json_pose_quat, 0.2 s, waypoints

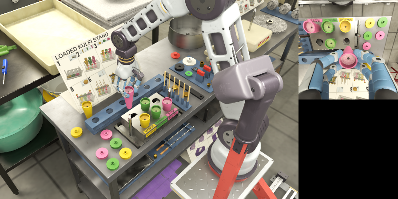R 699 77 215, 0 1 -100, 0 100 1, 25, tips 19 -20 146, 18 21 146, -18 20 146, -18 -21 146. Camera 36 609 992, 51 -50 -70, -70 -72 0
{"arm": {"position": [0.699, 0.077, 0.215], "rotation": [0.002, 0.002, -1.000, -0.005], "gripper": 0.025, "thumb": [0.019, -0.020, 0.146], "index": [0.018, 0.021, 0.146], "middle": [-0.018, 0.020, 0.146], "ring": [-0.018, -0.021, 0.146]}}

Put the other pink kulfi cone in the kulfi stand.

{"arm": {"position": [0.691, 0.025, 0.238], "rotation": [0.002, 0.002, -1.000, -0.002], "gripper": 0.010, "thumb": [0.018, -0.009, 0.142], "index": [0.018, 0.004, 0.141], "middle": [-0.018, 0.006, 0.141], "ring": [-0.018, -0.004, 0.140]}}
